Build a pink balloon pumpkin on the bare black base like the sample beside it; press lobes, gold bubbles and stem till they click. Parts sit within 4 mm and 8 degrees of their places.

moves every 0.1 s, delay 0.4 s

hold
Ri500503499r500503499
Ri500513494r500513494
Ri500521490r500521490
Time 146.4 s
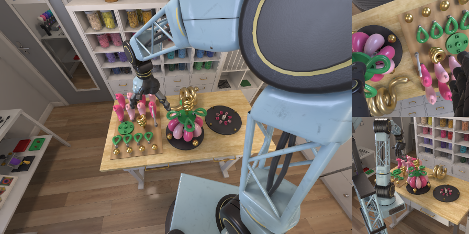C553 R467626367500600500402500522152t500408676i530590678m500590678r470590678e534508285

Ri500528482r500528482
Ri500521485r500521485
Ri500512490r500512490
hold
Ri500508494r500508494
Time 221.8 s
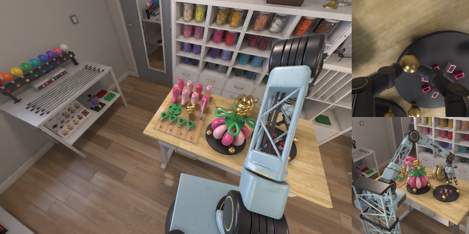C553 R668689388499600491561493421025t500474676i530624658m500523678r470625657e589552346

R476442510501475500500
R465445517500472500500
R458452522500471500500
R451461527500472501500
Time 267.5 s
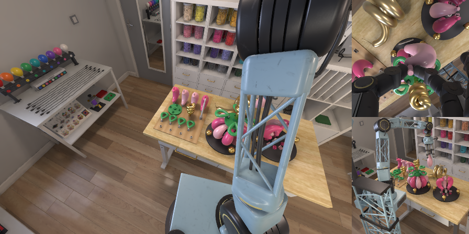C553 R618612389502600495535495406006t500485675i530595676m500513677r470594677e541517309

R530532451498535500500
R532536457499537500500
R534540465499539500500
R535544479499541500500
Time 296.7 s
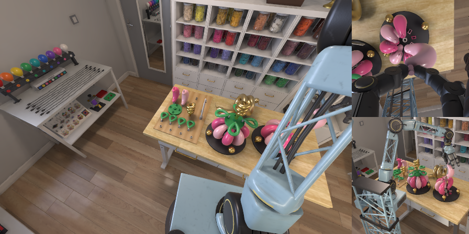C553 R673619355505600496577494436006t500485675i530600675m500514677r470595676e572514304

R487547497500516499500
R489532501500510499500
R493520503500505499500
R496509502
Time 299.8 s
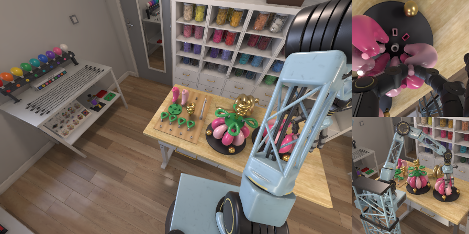C553 R672663347503600494536493407006t500485675i530600675m500514677r470595676e578528325

R500514500
R500516500
R500516500
R500516500
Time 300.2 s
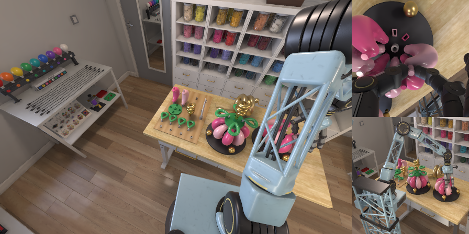C553 R672663347504600494536493407006t500486675i530600675m500515677r470595676e578528326

hold
hold
R500512500t500508497m500486495
R500507500t500499500m500499500
R500504500m500500501
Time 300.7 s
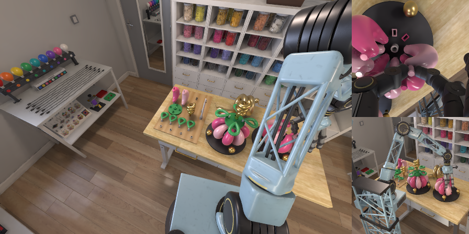C553 R672663347504600493536492407006t500486674i530600675m500515675r470595676e578529327

R500501499t500499500m500500501
R500500500500500501500t500499500m500501501
Rm500501500
Rt500498500m500503500
Rt500498500
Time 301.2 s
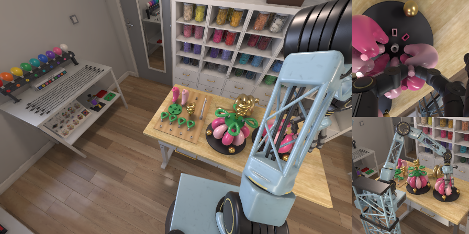C553 R672663347504600493536492407009t500484674i530600675m500516675r470595676e578528326

R500500500m500503500
R500495500
R499489500
R496485501500499500500t500496501i500512493m500501501r500514492
R491483504500496500500t500495501i500514491r500517491
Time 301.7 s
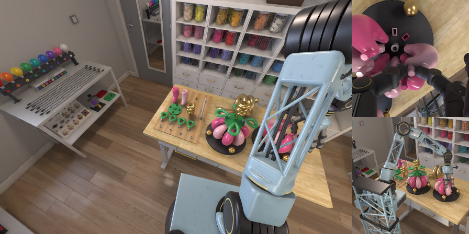C553 R671663347503600493536492407013t500482674i530600675m500518676r470595676e578528326

R480481512500492500500t500495501i500513491m500501502r500517490
R467479518500487500500i500514489m500501501r500516489
R454478525500483500500i500514488m500501501r500512491
R448476529501480501500t500498501i500513489r500510491
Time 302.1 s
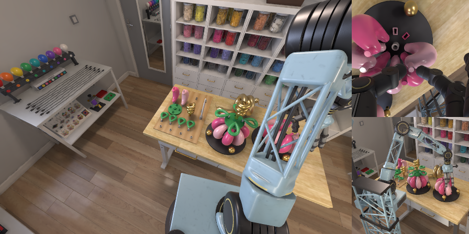C553 R670659347503600493537493408017t500480675i530606672m500521676r470601673e575526323

R445477530500478501500i500508493r500506495
R444478530500478501500i500505496
R444480532500478501500i500505496r500505496
R444481532500479501500r500502498
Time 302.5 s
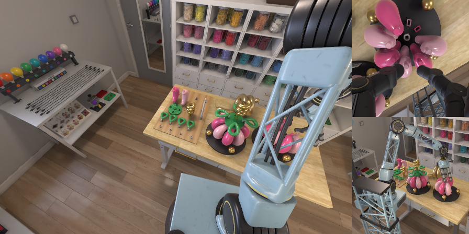C553 R658651354504600494552493415022t500477675i530617663m500522678r470619662e567520316

R444484532500479501500
R443487533501478501500r500501499
R442493534501478501500r500503497
R443499534500478501500i500502498
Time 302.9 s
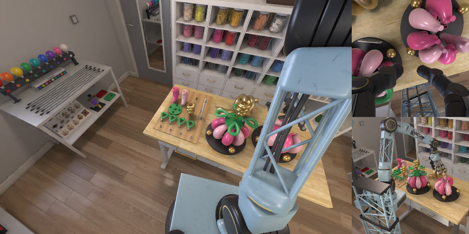C553 R635642367505600496576493436023t500475676i530624658m500522678r470624658e557513304

R443505534500478501500r500503497
R443508535500478502500r500503497
R443508534500478502500e484507514
R442508534500477501500
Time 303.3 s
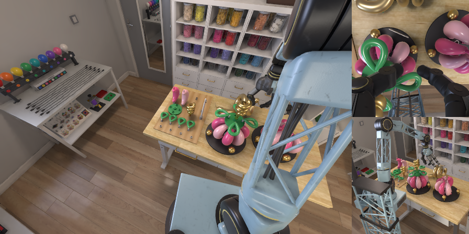C553 R611636380506600499592494462024t500475676i530623658m500522678r470622659e550510298

R441508534501477501500
R442508534501478501500
R444508533501478501500
R443510534500478501500
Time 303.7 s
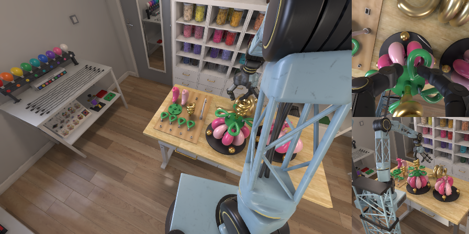C553 R584639396505600499600495498024t500475676i530623659m500522678r470622659e542514304

R442511534500478502500
R443512534500478502500
R444512533500478501500
R444512533501478501500
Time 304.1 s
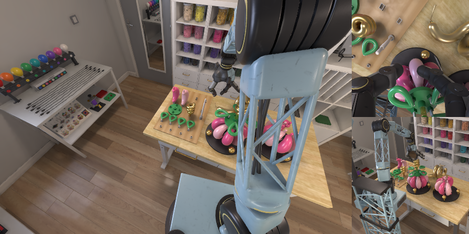C553 R563642408505600501596495527024t500475676i530623659m500522678r470622659e537517309

R443512534501478501500e482523524
R444512534500478501500e481526526
R444513534500478501500e482529527
R445514533500478501500
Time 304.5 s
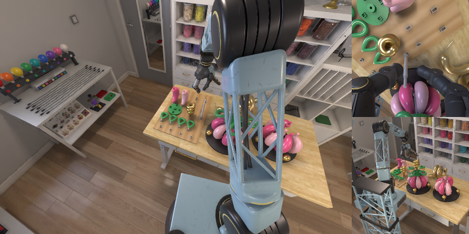C553 R539647422503600501583497556024t500475676i530623659m500522678r470622659e531524319

R451514529500480501500
R460513524500484501500
R473511517501489501500
R485508510501494501500
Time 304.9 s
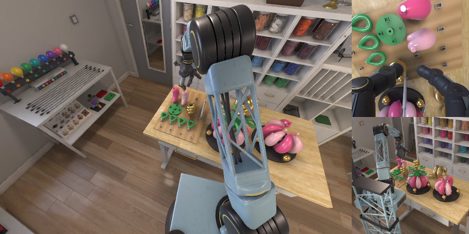C553 R515652436502600501561498579024t500475676i530623659m500522678r470622659e523535330

R494504504501497501500
R499501501
hold
hold
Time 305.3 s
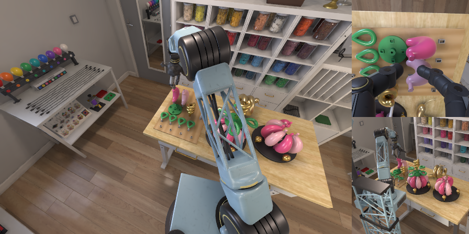C553 R497658446501600501540499592024t500475676i530623659m500522678r470622659e518547339

hold
hold
R500506500
R500512500t500502500i500502498m500499500r500502498
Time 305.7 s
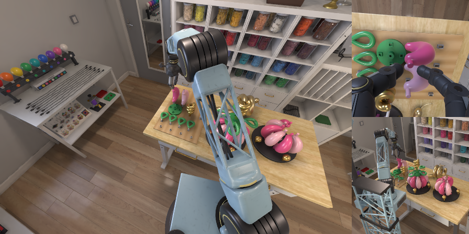C553 R495659447501600502537498593024t500475676i530623659m500522678r470622659e518548340

R500516500t500506500m500495500
R500514500
R501509500t500506500m500495500r500503497
Rt500506500m500495500
Rt500506500m500495500
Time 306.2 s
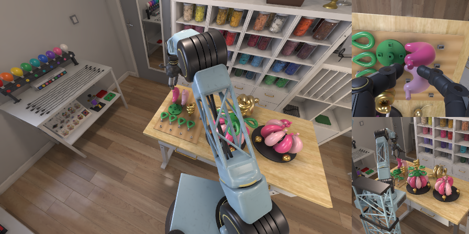C553 R495661447500600502537498593023t500475676i530623659m500522678r470622659e517549341

Rt500501500m500495500
Rt500504498m500494498
Rt500511495i500499500m500484493r500501499
Rt500518491i500496504m500475487r500497503
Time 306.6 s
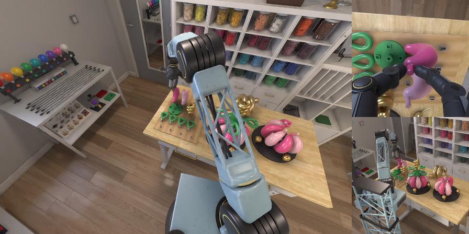C553 R496665448500600502537498593012t500482676i530622660m500517678r470621660e517551342

Rt500520491i500493506m500473486r500493505
Ri500493505m500473486r500492506
Ri500493505r500492506
R500499500i500493505r500492505
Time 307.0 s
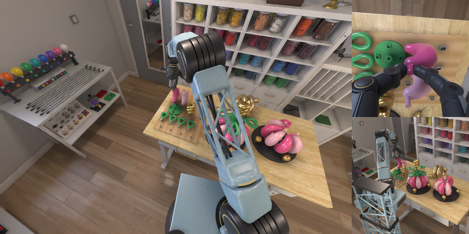C553 R496665448500600502537498593007t500483676i530620661m500514678r470620661e517550342

R500494500i500493505r500493505
R500488500
R500481499i500497502r500496503
R501475499i500501499r500500499
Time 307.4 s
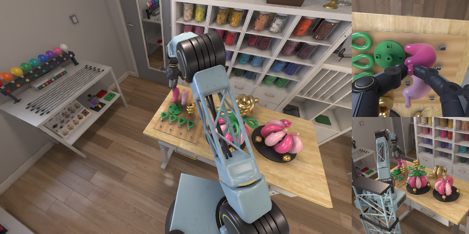C553 R496665448500600502537498593006t500485675i530612668m500514677r470612668e517550342

R503463501499501500500
R507451503500503500500i500501499r500503498
R514442505500505500500i500497502
R521439505500507500500
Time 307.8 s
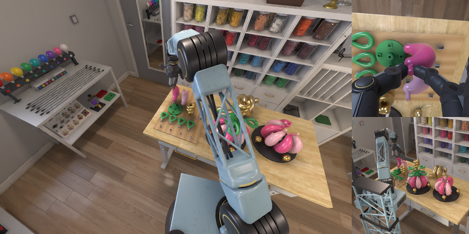C553 R495659447500600502537498593005t500485675i530606672m500514677r470605672e518549341

R531441504500510500500
R540447502500512499500
R549455496500513499500i500501499
R555464491500513500500
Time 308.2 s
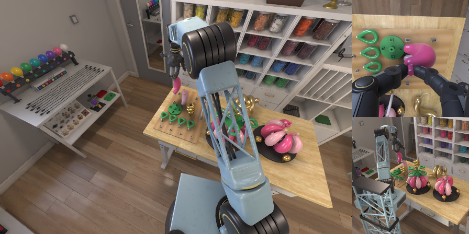C553 R499638449500600502542498591005t500485675i530606671m500514677r470605672e521544337

R559472484500513500500e518478481
R561478479500513499500i500498501
R560484475500513499500
R560488474500512499500i500496502
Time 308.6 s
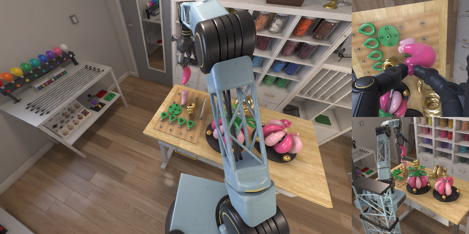C553 R520616448501600503559497581005t500485675i530604672m500514677r470606672e530535332

R561491472500511499500
R561493470500511499500
R560495469500511499500i500497501
R561496470500511499500
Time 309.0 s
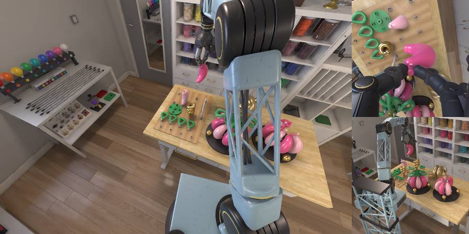C553 R542609440502600503571497570005t500485675i530603673m500514677r470606672e536527324

R560497470500512500500i500497501
R561498470500512499500i500496502
R561499470500512499500
R560500470499512499500
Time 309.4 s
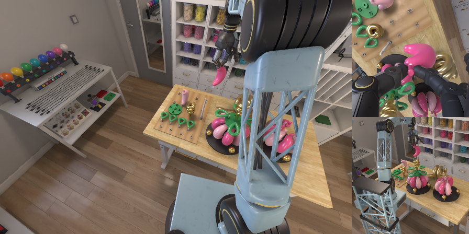C553 R567607428503600503582496558005t500485675i530599674m500514677r470606672e544519315

R560500471499513499500
R561501471500513499500
R561501471500513499500e512498496
R562501471500512499500e512500499
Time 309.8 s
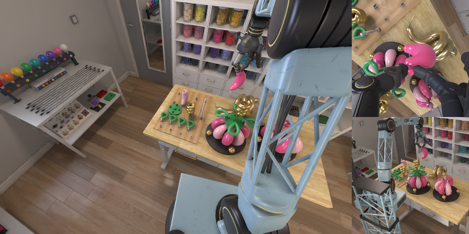C553 R595606414504600503591495540005t500485675i530595676m500514677r470606672e553514306

R561501472500512499500
R561501472500512499500
R561502471500511499500
R561503471500511499500
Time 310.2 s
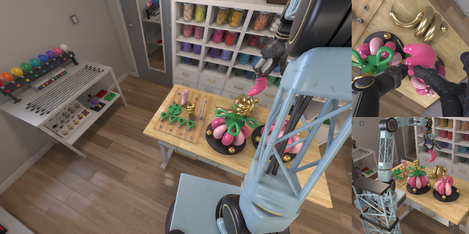C553 R618606404505600502597495525005t500485675i530595677m500514677r470606672e558513304

R560506471500511499500
R560508469499512499500
R558512467499512499500
R554517465500512499500
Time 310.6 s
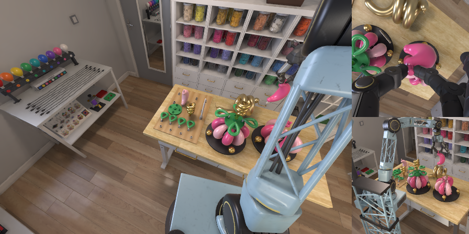C553 R643607392506600501599494508005t500485675i530595677m500514677r470606672e565513305

R548525463500513498500
R541533460500513498500
R528543461500513499500
R517549462500512499500e508506508
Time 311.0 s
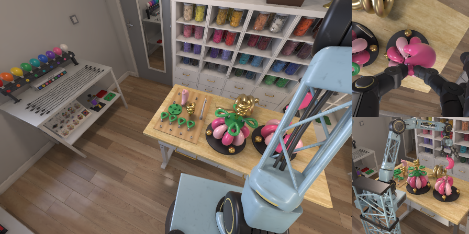C553 R668611379506600499599494492005t500485675i530595677m500514677r470606672e574517309

R504555466500511499500
R494557472500510499500
R487553480500507499500
R484544489500505499500
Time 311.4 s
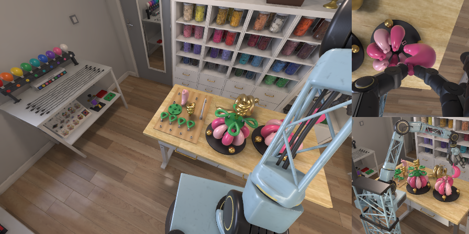C553 R683627363507600498596493473005t500485675i530595677m500514677r470606672e582519311

R485530497
R489519501
R494508501
R498503500
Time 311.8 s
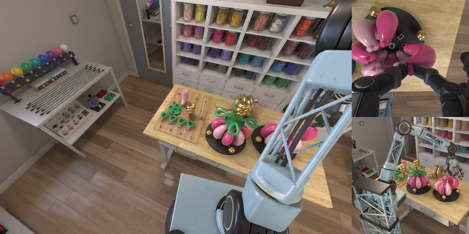C553 R680651352507600497591492460005t500485675i530595677m500514677r470606672e583523316

hold
hold
R500501500
R500503499500499500500
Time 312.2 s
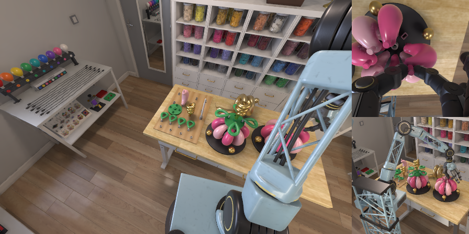C553 R677656352508600497591492460006t500485675i530595677m500514677r470606672e583523317

R499505499
R500505500
R500505500
R500505500
R500506500
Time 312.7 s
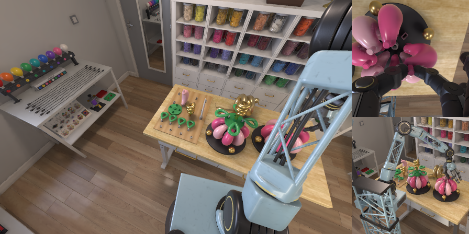C553 R677657352508600497591492460006t500485675i530595677m500514677r470606672e583523317

R500506500
R500505500
R500505500
R499504500
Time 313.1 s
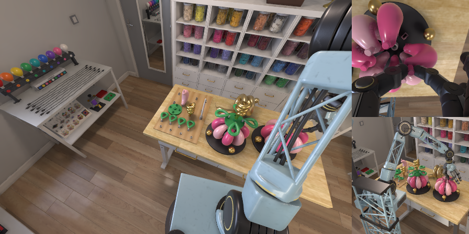C553 R677659352508600497592492461006t500485675i530595677m500514677r470606672e584524318

hold
hold
R500500500
hold
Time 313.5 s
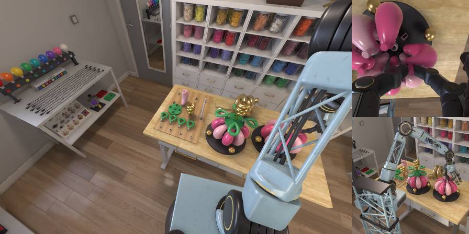C553 R677661352508600497592492461006t500485675i530595677m500514677r470606672e585525319

R500501500
R500503500
R500506500
R500507500
R500509500
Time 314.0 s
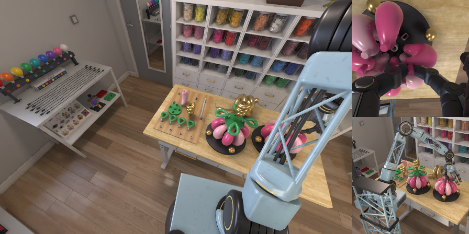C553 R677662352508600497592492461006t500485675i530595677m500514677r470606672e585525319

R500511500
R500513500
R500516500
R499516500
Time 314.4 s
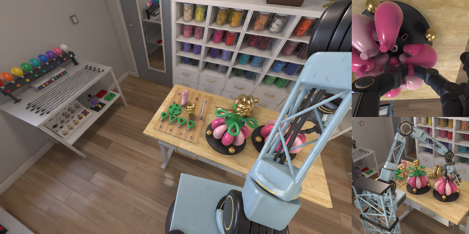C553 R678663352508600498592491461006t500485675i530595677m500514677r470606672e585526320

hold
R500515500
hold
hold
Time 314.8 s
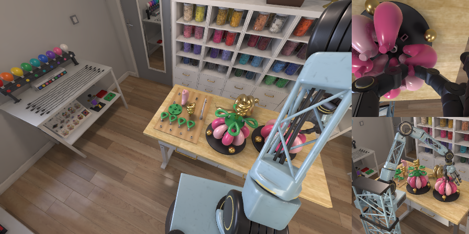C553 R678664353509600498591491461006t500486675i530595677m500515676r470606672e586526320

R500511500t500509496m500485495r500501499
R500507500t500500501m500499500r500501500
R500503500t500499500m500500501
R500500500t500499500m500501500r500502499
Rt500499499
R500500500m500501499r500499501
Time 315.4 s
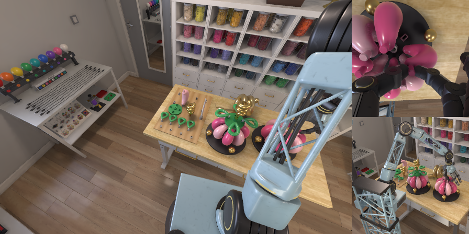C553 R678663352509600497591491461006t500485675i530595677m500515676r470605672e585526320

Rt500496500m500504500r500499500
Rt500496500
R500499499
R500495499t500496500i500511494r500507495
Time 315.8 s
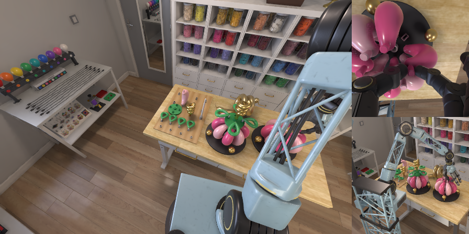C553 R677663352508600497592492461011t500483675i530595677m500517676r470606671e585526320

R499490500t500496500i500517491m500501501r500516489
R497485502500499500500t500497501i500517490r500516490
R492482505500497500500t500498501i500516489m500501502r500519486
R481479511500494500500i500512491m500501501r500512490
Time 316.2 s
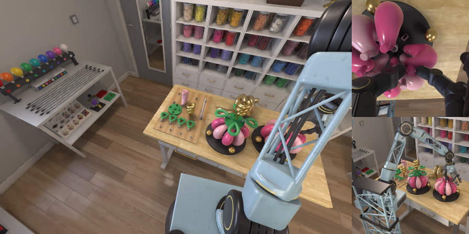C553 R677663352508600497592492461018t500479675i530595677m500520676r470600675e585526319

R469477517500491500500t500499500i500512491r500508493
R457474524500488501500r500506495
R450473528500486501500
R447474531500485501500i500501499
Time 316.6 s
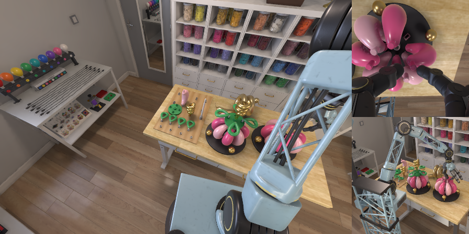C553 R675657353508600498593492463022t500476676i530615665m500522678r470617664e583523317

R446476531500484501500i500502498
R446478531500484501500
R446479532500484502500
R444483533500483502500i500503497
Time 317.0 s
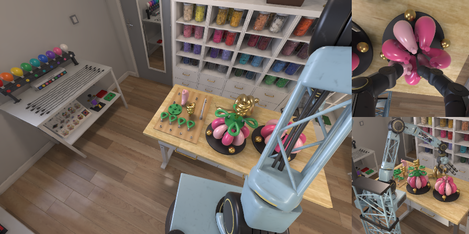C553 R657646364508600500598492480023t500475676i530623659m500522678r470625657e572516309

R443489533499483501500
R442496533499483501500e483500501
R442503532500483502500e484502506
R442508532500483502500
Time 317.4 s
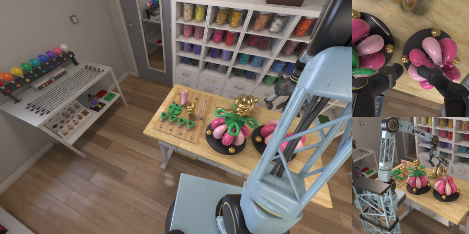C553 R634636377507600501600493504024t500475676i530622659m500522678r470625657e563511301

R442509531500484501500
R441508530500484501500
R441508530500484501500
R442510530500483501500
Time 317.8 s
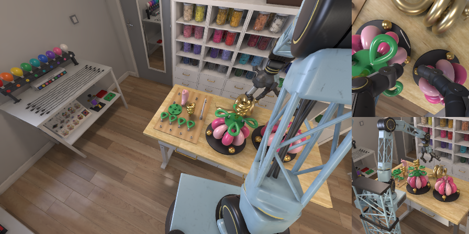C553 R607636392505600502595494531024t500475676i530622659m500522678r470625657e555511301

R442511531500482501500
R442513531500482501500
R442513531500483502500
R443514530500485501500
